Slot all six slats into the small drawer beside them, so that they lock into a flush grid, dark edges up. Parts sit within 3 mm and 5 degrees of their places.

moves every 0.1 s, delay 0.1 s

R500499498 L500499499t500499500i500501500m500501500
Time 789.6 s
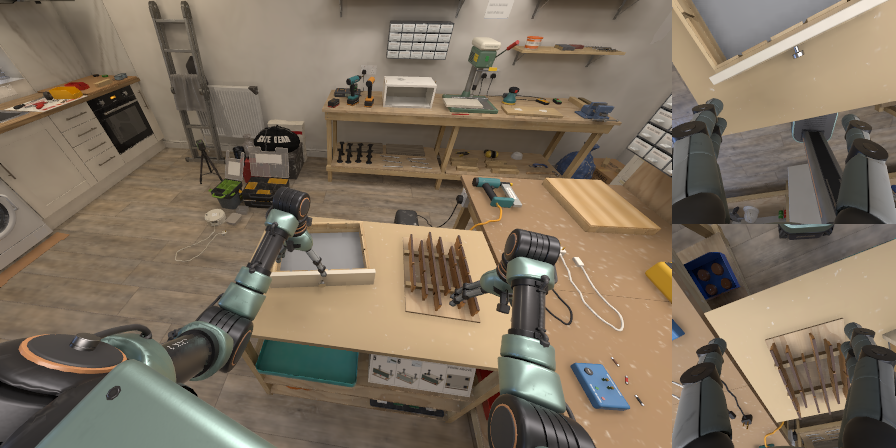C543 R594653332500600500409500541126t500425646i512574647m488574647e566614260 L471653369500600500591500459126t500575645i512426647m488426647e443622300 E524543

R500503493 L500499499501503500500t500491500i500509500m500509500
R500511485500501500500 L501498499501507500500t500488500i500512500m500512500
R500518475500502500500 L502498499501511500500t500489500i500511500m500511500
R500522466500502500500 L502497500502515500500t500492500i500511500m500511500
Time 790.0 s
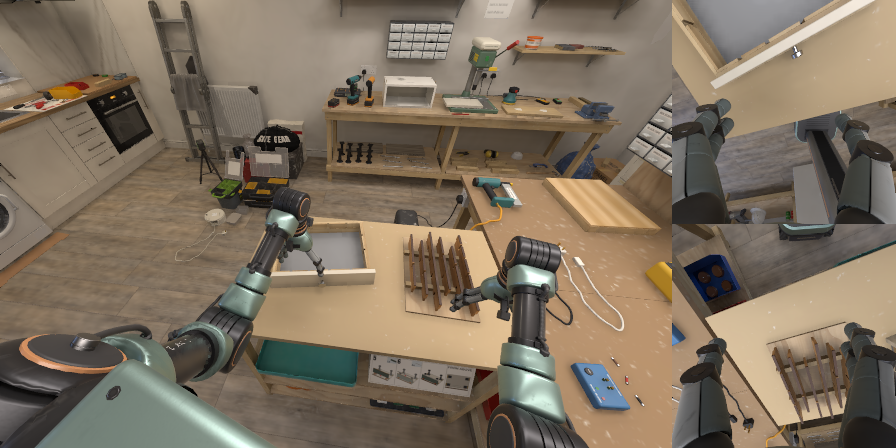C543 R594657328500600500409500542126t500425646i512574647m488574647e566616257 L472653369500600501588500453112t500565646i512436647m488436647e443622299 E524543

R499524459500502500500 L502497500503518501500t500493500i500511500m500511500
R498524455500502499500 L503498500503519501500t500494500i500511500m500511500
R497521453500502499500 L503498500502519501500t500494500i500511500m500511500
R495519452500502499500 L502497500502519501500t500494500i500511500m500511500
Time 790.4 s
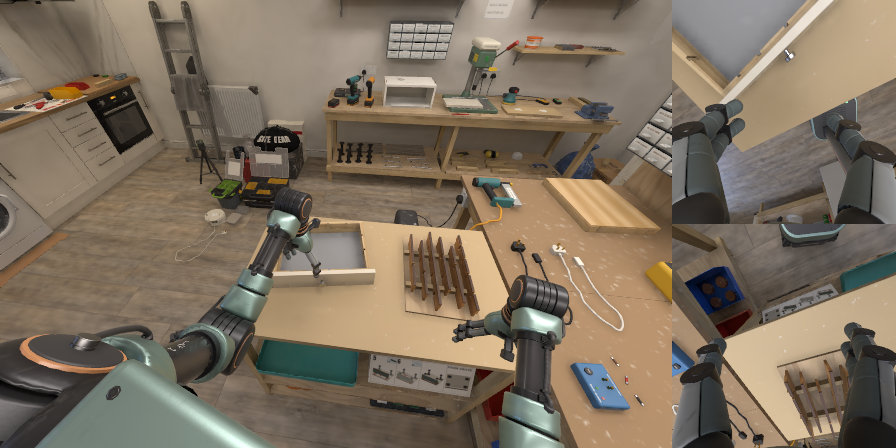C543 R594667310501600500410501544126t500425646i512574647m488574647e563627242 L473653370500600504572503431091t500557646i512449647m488449647e444622299 E524543

R493515452499501499500 L501497501503519501500t500493500i500511500m500511500
R492512451499500498500 L501498501503519501500t500492500i500511500m500511500
R491509449 L502498500502519502500t500491500i500512500m500512500
R490505450499500499500 L502497500502518502500t500491500i500512500m500512500
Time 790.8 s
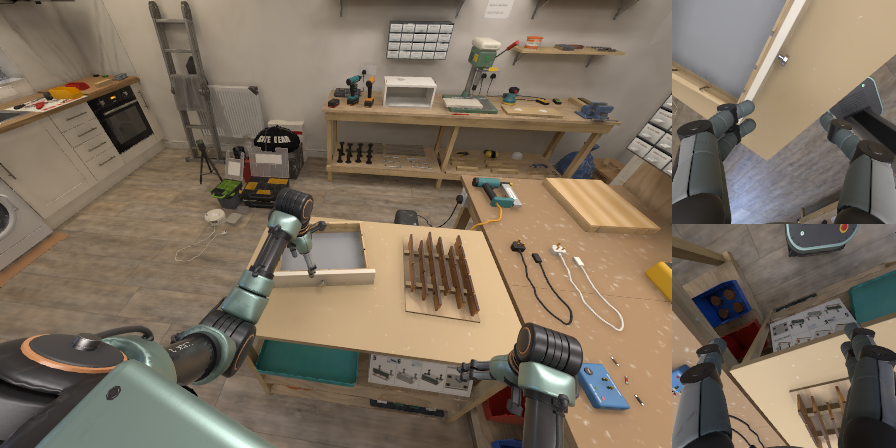C543 R591674289503600500411503545126t500425646i512574647m488574647e558634221 L474652371500600508549507413070t500549646i512462647m488462647e444623298 E524543

R490501451499500498500 L502497500502518502500t500491500i500512500m500512500
R488499451499499498500 L502498500503519502500t500491500i500513500m500513500
R486495450499498499500 L502497501503519502500t500489500i500513500m500513500
R485491452500498499500 L502497501502518502500t500488500i500506500m500506500
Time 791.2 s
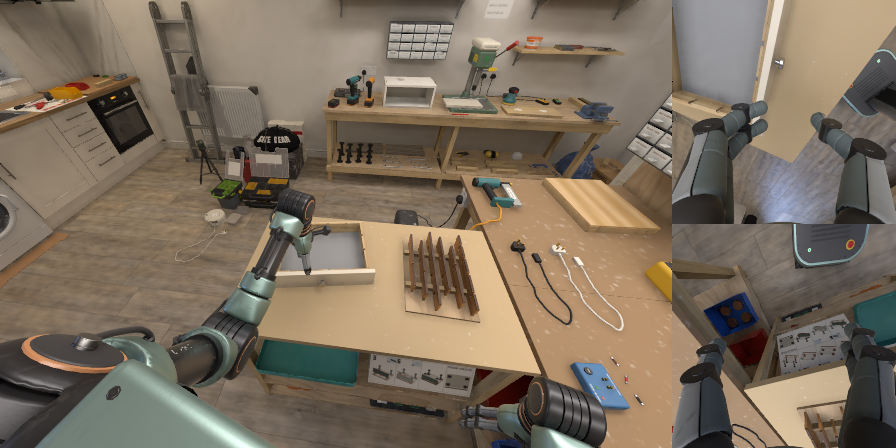C543 R586674268506600499411506544126t500425646i512574647m488574647e552635200 L475651372499599512522512403045t500538646i512476647m488476647e445623298 E524543

R485488454500498499500 L502497501502518503500t500487499i500506499m500506499
R485486458499497499500 L502497500502519503500t500487499
R486486465 L502497500502519503500t500497499i500504499m500504499
R489488474499498500500 L501498501503518503500t500492497i500509498m500509498
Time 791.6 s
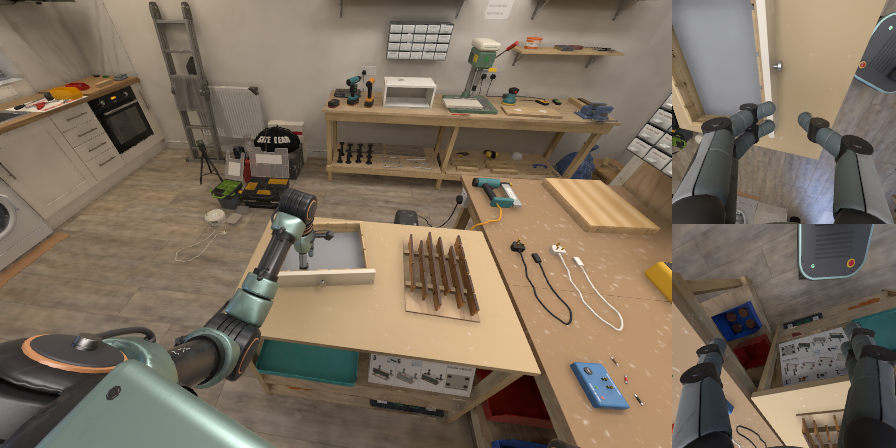C543 R579669249507600499409507541126t500425646i512574647m488574647e548630179 L476650373499599515493515401023t500523645i512483646m488483646e447624298 E524543

R493492484 L501497501503518503500t500497500i500499500m500499500
L502497501502519503500t500492498i500504499m500504499
L502497501502519504500t500500501i500496501m500496501
L502497501502519504500t500499500i500501500m500501500
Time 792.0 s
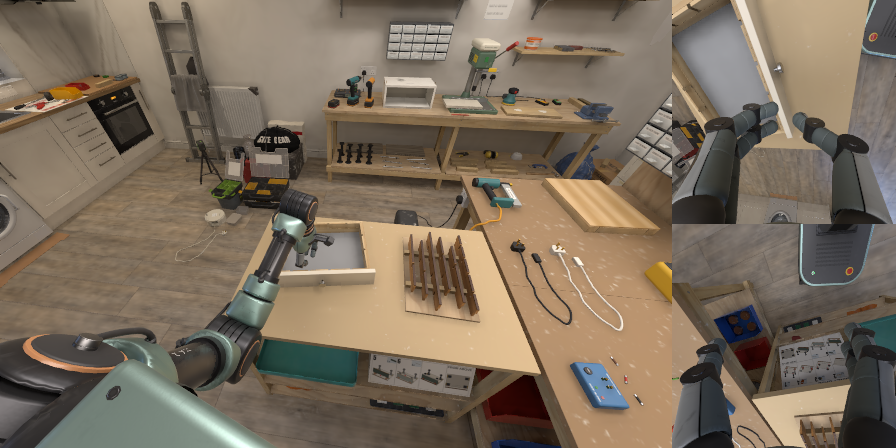C543 R577666243507600499408507540126t500425646i512574647m488574647e546626172 L476650374499598519465517408014t500517644i512486646m488486646e447624297 E524543

L502497500502518504500t500494498i500505498m500505498
R500499498 L501496500503518504500t500500501i500499500m500499500
L501496500503518504500i500497501m500497501
L501496500502519504500
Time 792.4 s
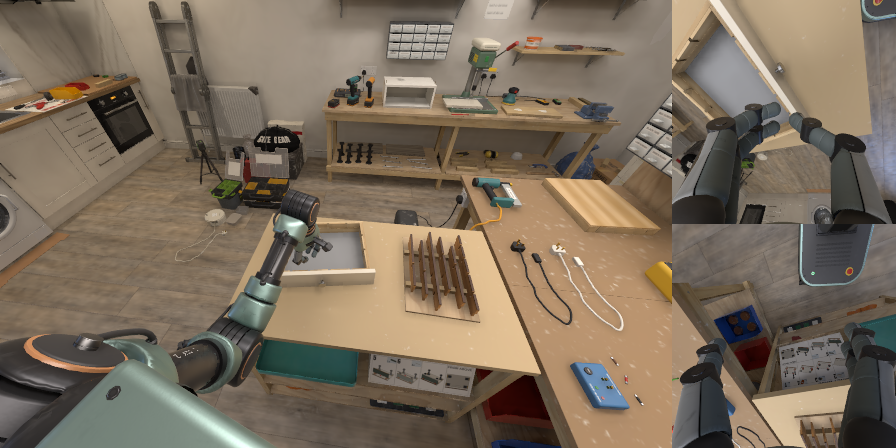C543 R577666243507600498408507540126t500425646i512574647m488574647e546626171 L477649374499597523440517422011t500515644i512488645m488488645e448625295 E524543

L502497500502519505500i500497501m500497501
L502497501502518505500
L501497501502518505500
L501496500502518505500
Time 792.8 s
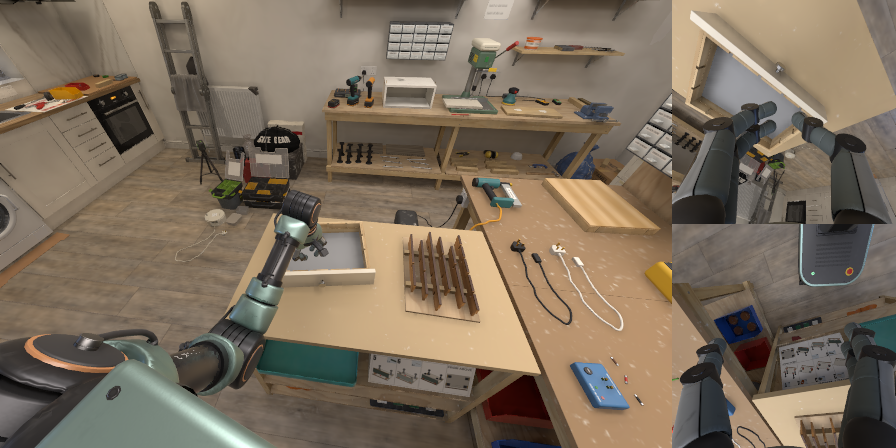C543 R577666243507600498408507540126t500425646i512574647m488574647e546626171 L478647375498597526420514442017t500517645i512484646m488484646e449625295 E524543

L501496499502518505500
L501496500502517505500
L501497500502515505500
L501497500502512504500
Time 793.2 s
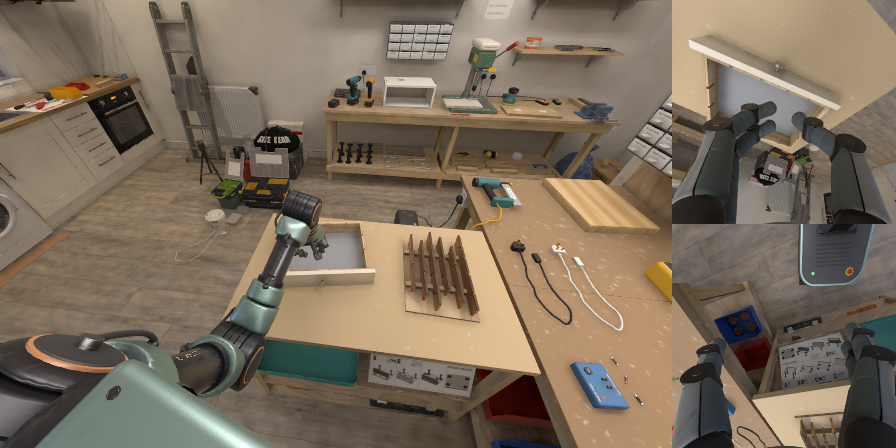C543 R577666243507600498408507540126t500425646i512574647m488574647e546626171 L479646376498596529406509466017t500517645i512484646m488484646e450625294 E524543

L500498499501507502500
hold
hold
hold
hold
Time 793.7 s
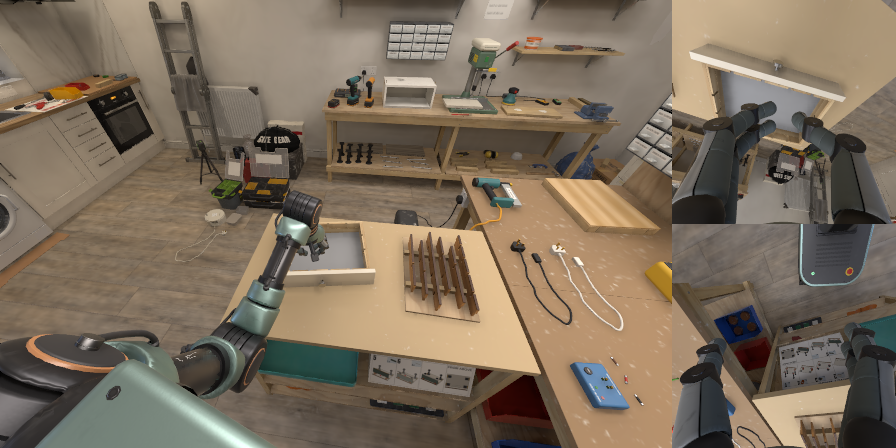C543 R577666243507600498408507540126t500425646i512574647m488574647e546626171 L479646376498595530404507475017t500517645i512484646m488484646e450626294 E524543

hold
R499499498 L499498499
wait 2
L500499498
R500500499 B503498496
B512493486
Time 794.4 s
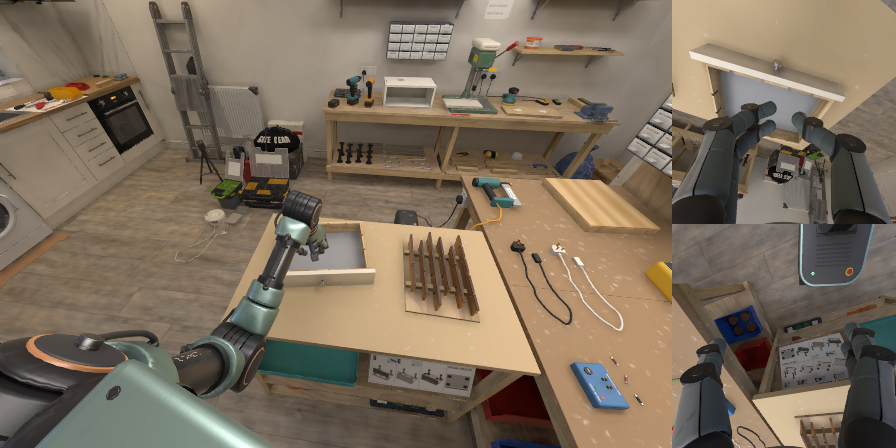C543 R577666243507600498409507540126t500425646i512574647m488574647e546626171 L479646376498595531404507474017t500517645i512484646m488484646e450626294 E524543

B524487472
B535481459
B544475448
B550470441
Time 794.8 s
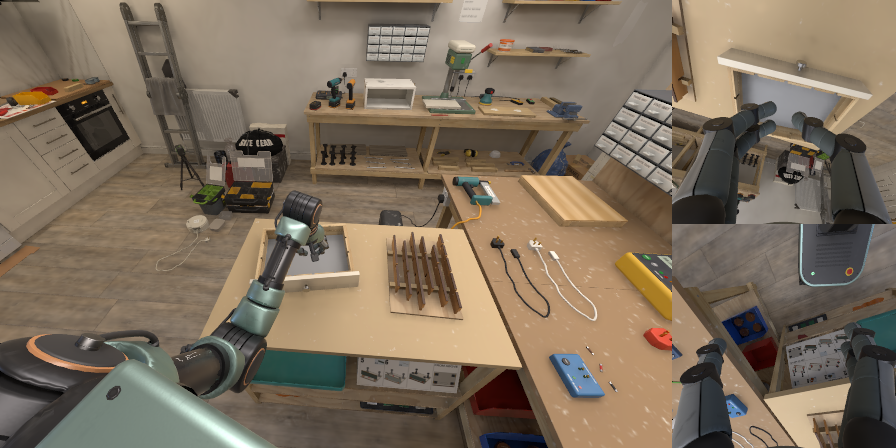C543 R578666244508600499409508540126t500425646i512574647m488574647e549626173 L480645376499595531404507475017t500517645i512484646m488484646e453626296 E524543

B554468436
B553468436
B550470438
L498497496 B544473446
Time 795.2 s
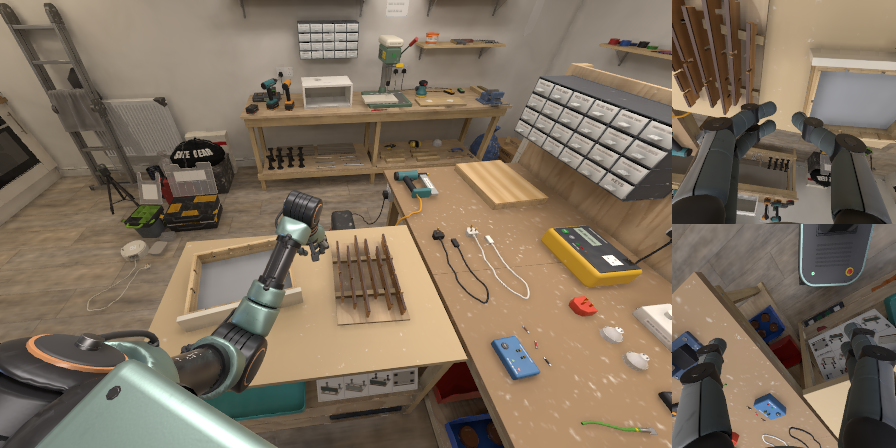C543 R577666243507600498408507540126t500425646i512574647m488574647e546626170 L479646375498595530404506474017t500517645i512484646m488484646e450626292 E524543

B537478455
B528484466
B516492480
hold
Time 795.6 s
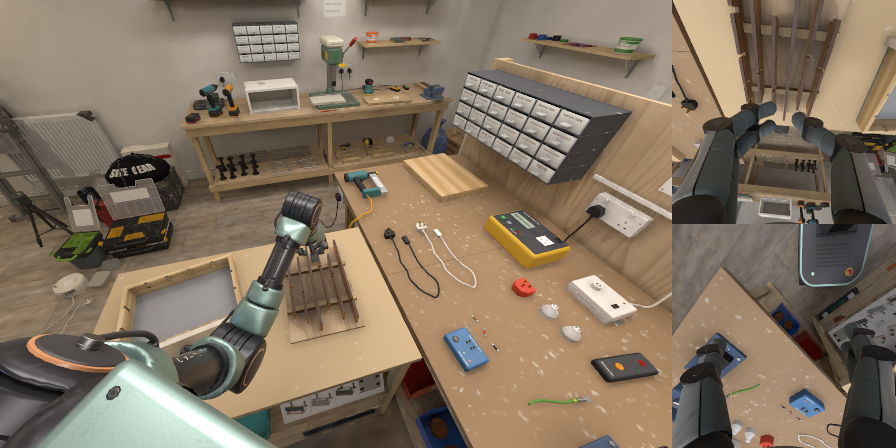C543 R576666242507600498408507540126t500425646i512574647m488574647e544626169 L478646375498595530404506474017t500517645i512484646m488484646e448626292 E524543

hold
hold
hold
hold
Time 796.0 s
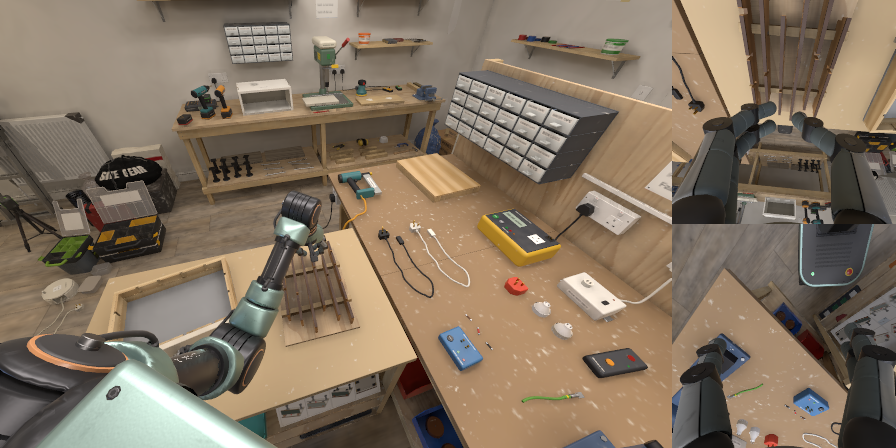C543 R577666243507600499409507540126t500425646i512574647m488574647e547626171 L479645375498595531404507474017t500517645i512484646m488484646e450626294 E524543

hold
hold
hold
hold
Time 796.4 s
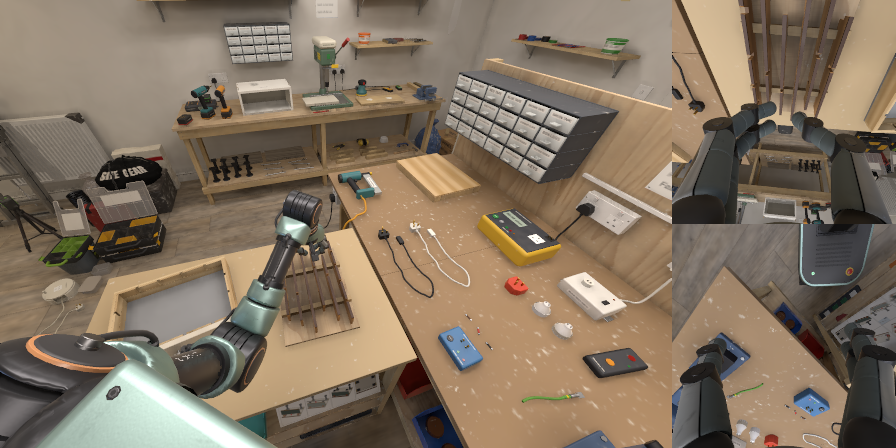C543 R577666243507600498408507540126t500425646i512574647m488574647e546626171 L478646376498595530404506474017t500517645i512484646m488484646e449626293 E524543

hold
R500500499 L500500499
R501505500e501506502 L501504500e501505501
R501512500e500513501 L501511500e500512501
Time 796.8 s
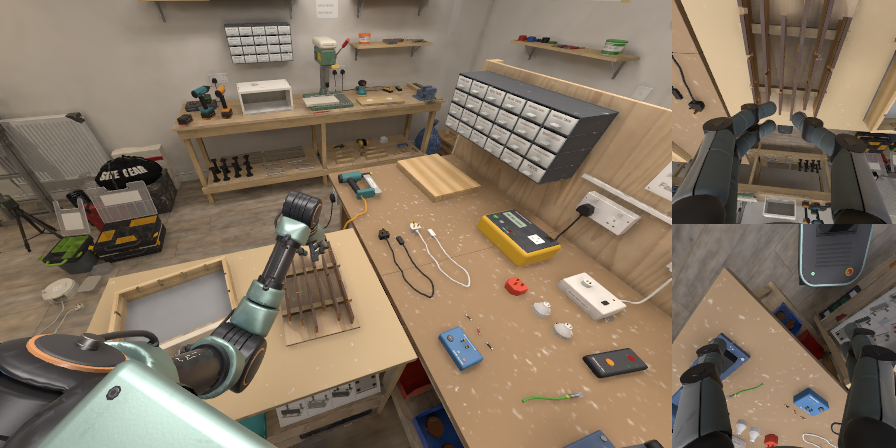C543 R577666243507600499409507540126t500425646i512574647m488574647e547626171 L479646376498595530404507474017t500517645i512484646m488484646e450626294 E524543

R500519499e499519501 L500519499e500519500
R499523499e498520500 L499523499e499522499
R499525499e498521500 L499525498e499522498
R499521499e500520500 L499521499e500520499
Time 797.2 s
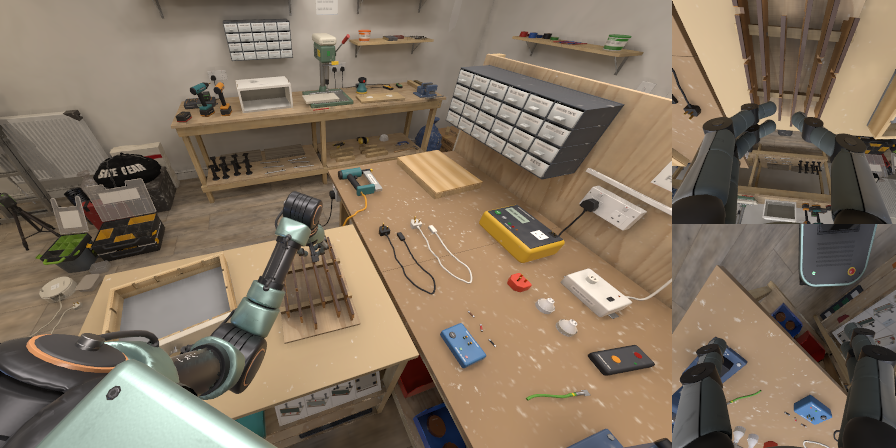C543 R577667243507600498409507540126t500425646i512574647m488574647e546626171 L479647376498595530404506474017t500517645i512484646m488484646e450626293 E524543

R499519499e500520500 L500518499e500520501
R500519499e500521500 L500519499e500520501
R500520499e500521500 L500520499e500520500
R500519499e501521501 L500519499e500520500
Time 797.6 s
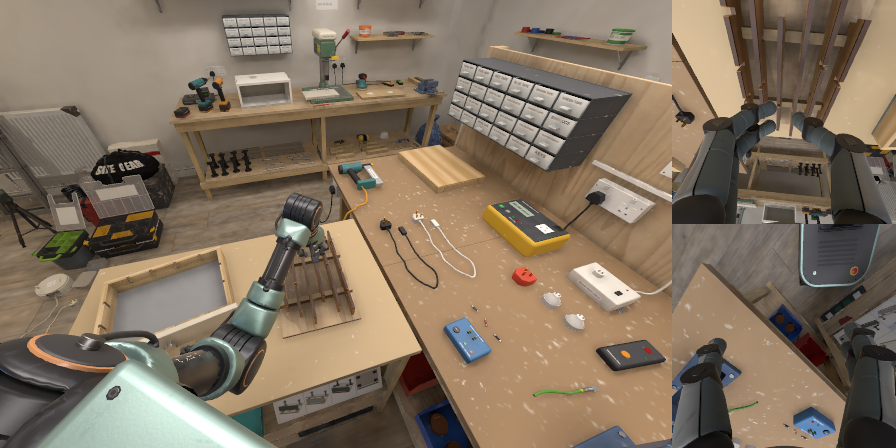C543 R577668243507600498409507540126t500425646i512574647m488574647e546626171 L479647376498595530404507474017t500517645i512484646m488484646e450626293 E524543

R500519499e501521501 L499518499e500520501
R500517499e501521501 L499517499e500520501
R499514499e502522502 L500513499e501519503
Re501513502 L500505499e501511503
